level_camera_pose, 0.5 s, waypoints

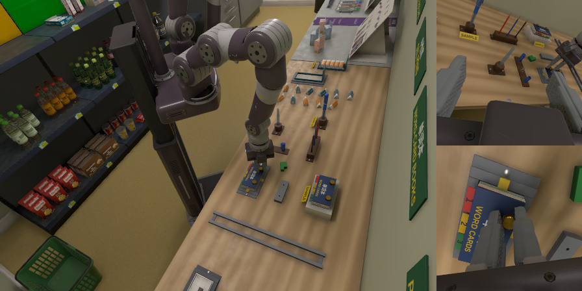R 29 769 617, -1 100 0, 100 1 5, 15. L 22 555 1073, 59 29 -75, -68 -33 -66, 94. Base. Camera 813, -12 71 70, 98 17 0
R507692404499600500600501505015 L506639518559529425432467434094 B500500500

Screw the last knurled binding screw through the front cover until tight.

R507692404499600501540501408009
